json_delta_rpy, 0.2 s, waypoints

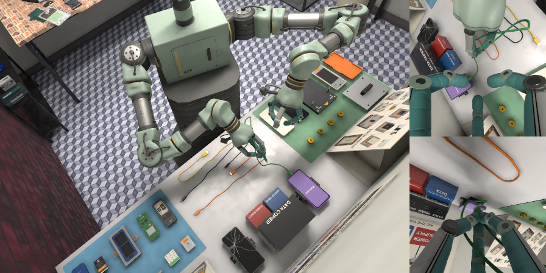R 474 114 901, 57 45 -68, -52 85 13, 0, tips 0 -4 148, 5 5 149, -6 5 148. L 435 193 1009, 30 -39 -87, -94 -25 -22, 32, tips 0 24 133, 21 -12 133, -21 -12 132. Base. Camera 871 -105 1873, -49 4 -87, 30 95 -12

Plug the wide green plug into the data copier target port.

{"right": {"position": {"x": 23.9, "y": -32.9, "z": 2.7}, "rotation": {"roll": -7.5, "pitch": -6.1, "yaw": 6.4}, "grip": 0.20, "thumb": {"thumb_x": 0.0, "thumb_y": 21.4, "thumb_z": -13.4}, "index": {"index_x": -26.4, "index_y": -17.5, "index_z": -21.5}, "middle": {"middle_x": 25.4, "middle_y": -16.0, "middle_z": -20.5}}, "left": {"position": {"x": 1.6, "y": -4.1, "z": -1.5}, "rotation": {"roll": 0.0, "pitch": -0.1, "yaw": 0.0}, "thumb": {"thumb_x": 0.0, "thumb_y": -0.2, "thumb_z": 0.1}, "index": {"index_x": 0.0, "index_y": 0.2, "index_z": -0.4}, "middle": {"middle_x": 0.2, "middle_y": 0.0, "middle_z": 0.0}}}
